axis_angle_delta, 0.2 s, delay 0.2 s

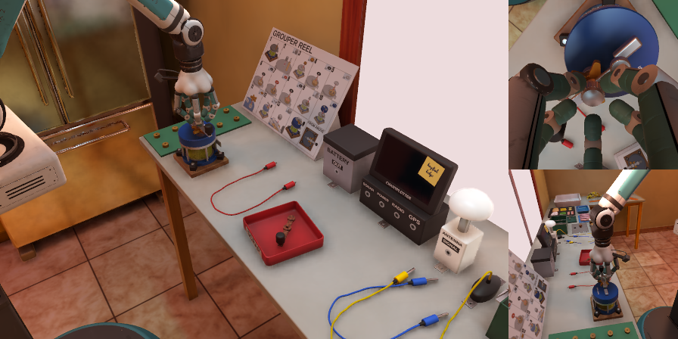R 586 6 173, 0 0 -100, 95 -30 0, 33, tips 0 -24 147, 23 -8 146, 14 20 146, -15 20 146, -23 -8 147. Camera -23 -933 810, 52 61 -60, 73 -68 -5

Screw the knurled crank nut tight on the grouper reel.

position: 0.0 0.0 0.0; rotation: 0.00 0.00 1.00 47.3; gripper: 3.3; index: 0.1 0.0 0.0; middle: 0.0 0.0 0.0; ring: 0.0 0.1 0.0; little: 0.0 0.0 -0.1
